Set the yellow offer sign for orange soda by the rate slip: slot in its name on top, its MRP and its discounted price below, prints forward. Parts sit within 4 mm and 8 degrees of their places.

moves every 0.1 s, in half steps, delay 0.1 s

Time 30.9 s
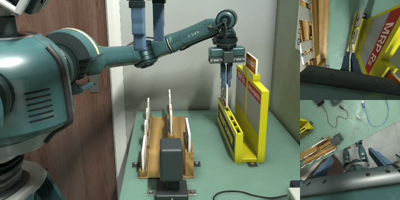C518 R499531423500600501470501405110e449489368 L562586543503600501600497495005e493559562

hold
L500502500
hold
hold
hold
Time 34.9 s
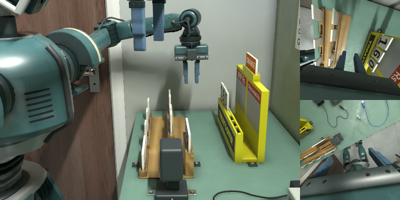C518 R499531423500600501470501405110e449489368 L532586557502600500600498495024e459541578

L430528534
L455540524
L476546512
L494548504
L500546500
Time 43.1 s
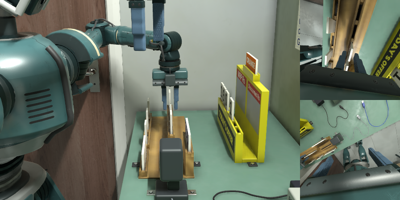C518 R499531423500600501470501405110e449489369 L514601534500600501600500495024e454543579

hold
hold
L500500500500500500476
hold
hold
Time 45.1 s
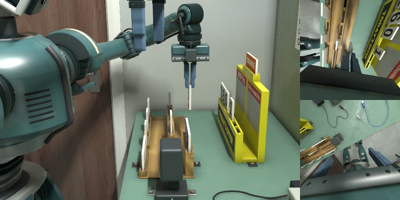C518 R499531423500600501470501405110e449489369 L533580518500600501600500496005e488555566

L585510448e571490445
L585508466e555480454
Re502500501 L584506482e543476458
L572512495e531484467
L554520499e522496476
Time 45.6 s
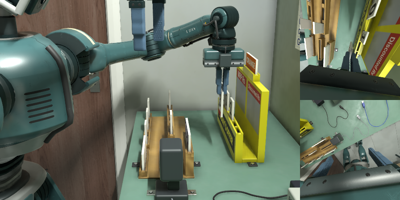C518 R499531423500600501470501405110e449489369 L555581507499600501600501496005e503551554

L532524501e509500488
L512518502e500502500
L502510501e499504502
L500508500
hold
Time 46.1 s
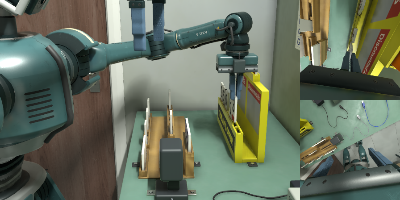C518 R499531423500600501470501405110e449489368 L561586507500600501600500495005e504552552

hold
hold
L502506501
L502514501502500501500
L502518501
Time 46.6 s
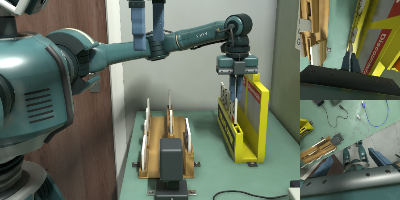C518 R499531423500600501470501405110e449489368 L561588507500600502600500495005e504552552

L502518501
L500518500
L500518500
L500512500
L500506500
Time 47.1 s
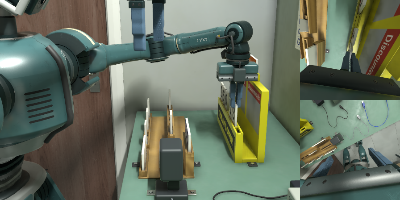C518 R499531423500600501470501405110e449489368 L561592507500600502600500495005e504553553

L500502500
hold
hold
L500502500500500500519
hold
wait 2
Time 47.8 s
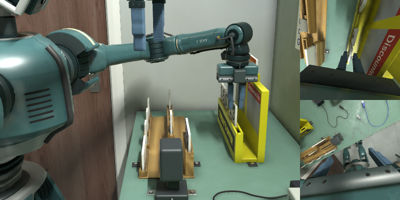C518 R499531423500600501470501405110e449489368 L561592507500600502600500495024e504554553

hold
hold
L500488500
L500466500
L486460516
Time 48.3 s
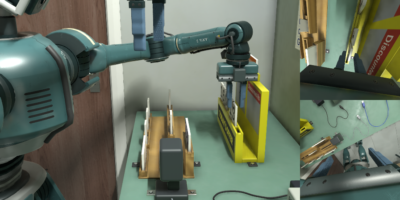C518 R499531423500600501470501405110e449489368 L561589507500600502600500495024e504553552

L461472543
L441490568
L431502577
L428510580
L425510581
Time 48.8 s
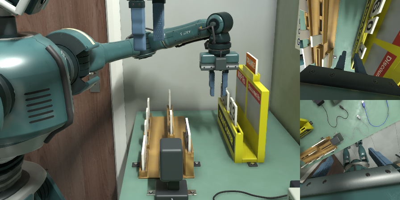C518 R499531423500600501470501405110e449489368 L547587524500600502600500495024e488552567

L427510582
L428510580
L428510580
L425510581
L425510581e396494521
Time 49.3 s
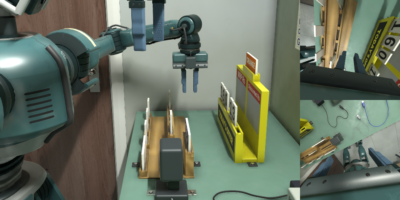C518 R499531423500600501470501405110e449489368 L529589544500600501600500495024e467550577

L428510580497502501500
L427510582
L427510582500500500500
L428510580
L430512579e419498487
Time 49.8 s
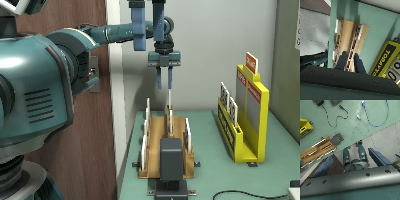C518 R499531423500600501470501405110e449489368 L508592568500600500600500495024e434547579

L438520571e435506486
L449532558
L466544539
L482550519
L495550507
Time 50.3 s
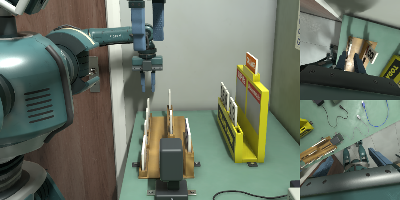C518 R499531423500600501470501405110e449489368 L496602581500600500600500495024e421548576

L499548502
L500536500
L500518500
L500506500
hold
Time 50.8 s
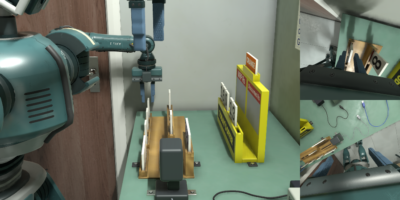C518 R499531423500600501470501405110e449489368 L496609581500600500600500495024e421548576

hold
hold
L500500500500500500476
hold
hold
hold
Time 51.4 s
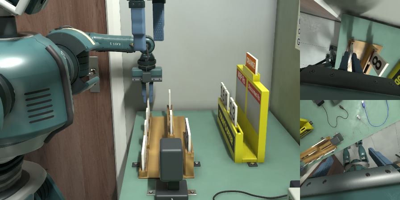C518 R499531423500600501470501405110e449489368 L496609581500600500600500495006e421548576

hold
hold
L500486500e500506500
L500464500e498502499
L500440500e498496499
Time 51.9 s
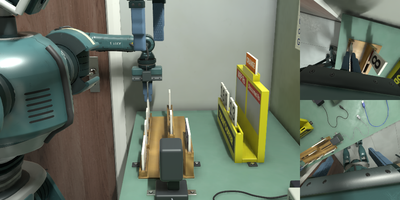C518 R499531423500600501470501405110e449489368 L496606581500600500600500495005e421549576

L499424497e502494501
L501414496
L505412491e512476502
L513422475e517450500
L529436451e530442500
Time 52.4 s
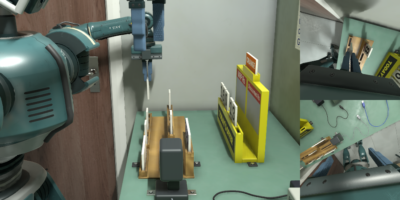C518 R499531423500600501470501405110e449489368 L497584579500600500600500495005e423543577

L543458431e540446502
L550482416e553470507
L552498411e566498512
L553502409
L552504411
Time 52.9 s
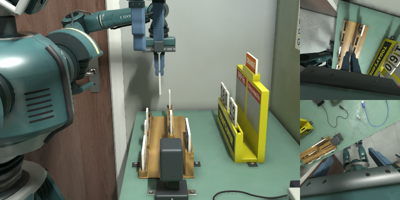C518 R499531423500600501470501405110e449489368 L510579557499600501600501495005e439537578

L553504409
L553504409
L552504411500500500500
L552504411
L552504411
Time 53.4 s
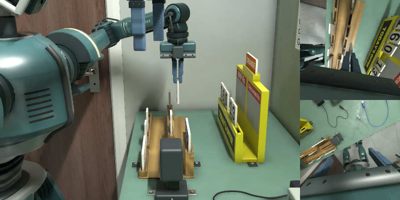C518 R499531423500600501470501405110e449489368 L524580533500600501600500495005e467547577

L552504411
L553504409e611546443
L553504409e597524440
L555502409e588510435
L557504415e577498435
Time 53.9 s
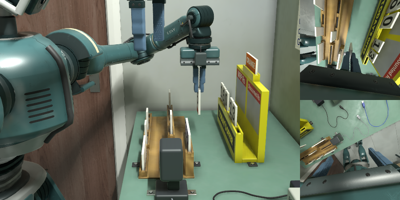C518 R499531423500600501470501405110e449489369 L538581508500600501600500495005e495557561

L564504426e562484442
L571504445e549474450
L579506470e539470457
Re502502501 L573512487e525472467
L556518497e514480480
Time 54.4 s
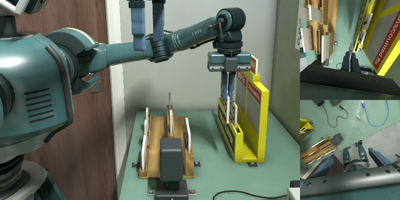C518 R499531423500600501470501405110e449489368 L556582495500600502600500495005e508551548

L535520502e509490488
L514518503e500502500
L504514501e496502505
L500510500
hold
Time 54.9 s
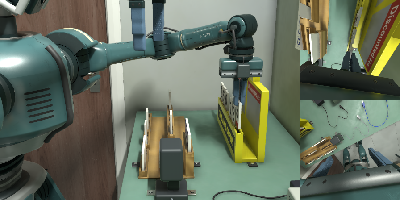C518 R499531423500600501470501405110e449489368 L561586495500600501600500495005e508550546

hold
L499500502
hold
hold
L500508500
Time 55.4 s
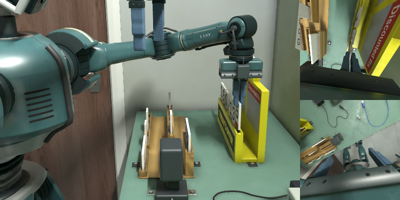C518 R499531423500600501470501405110e449489368 L561587496500600501600500495005e508550547

L500514500
L499518502497498501500
L500518500
L500518500500500500500
L500516500
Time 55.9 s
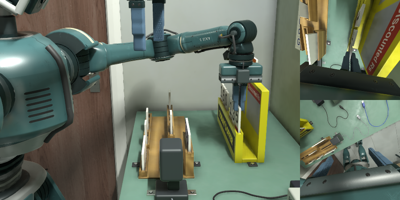C518 R499531423500600501470501405110e449489368 L561591496500600500600500495005e508552547

L500510500
L501506503
hold
L499502502
hold
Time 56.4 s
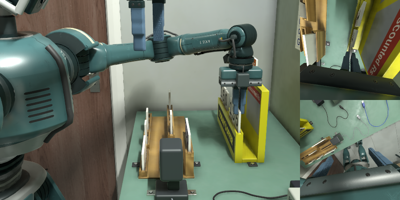C518 R499531423500600501470501405110e449489368 L561592496500600500600500495005e508552548

hold
L500502500500500500519
hold
hold
hold
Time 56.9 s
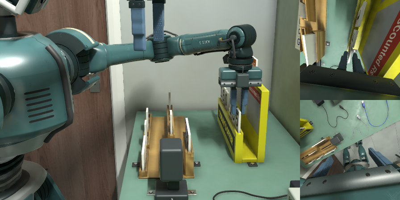C518 R499531423500600501470501405110e449489368 L561593496500600500600500495024e508553548

hold
hold
L500488500
L499468502
L483452500
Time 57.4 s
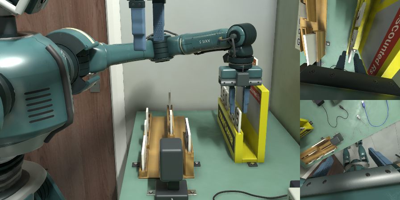C518 R499531423500600501470501405110e449489368 L561590496500600500600500495024e508552547

L457446501
L433446503
L420446502e470474534
L414448502502500501500e469468533
L412450501e469476531
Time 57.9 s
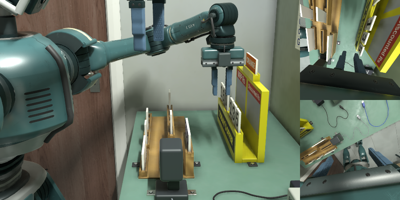C518 R499531423500600501470501405110e449489368 L543576496501600501600499495024e502546554

L425458502e475478523
L444468503e481484516
L466482500e488488510
Le494492504
L498498499
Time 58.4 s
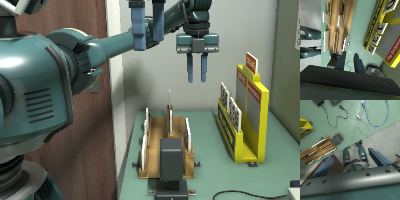C518 R499531423500600501470501405110e449489368 L531568497501600501600499495024e498542558

hold
hold
hold
hold
hold
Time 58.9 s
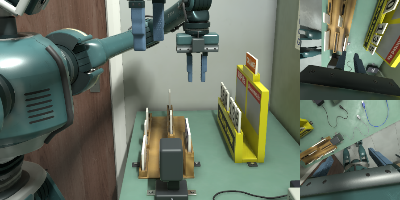C518 R499531423500600501470501405110e449490368 L531568497500600501600500495024e497542558

hold
hold
hold
hold
hold
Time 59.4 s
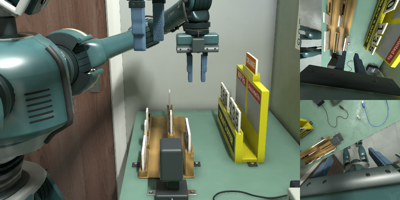C518 R499531423500600501470501405110e449490368 L531568497500600501600500495024e497542558

hold
hold
hold
hold
hold
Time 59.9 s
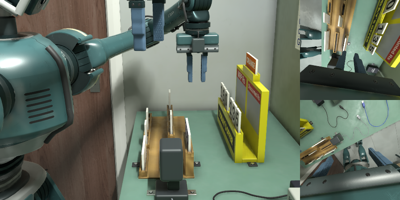C518 R499531423500600501470501405110e449490368 L531568497500600501600500495024e497542558

done
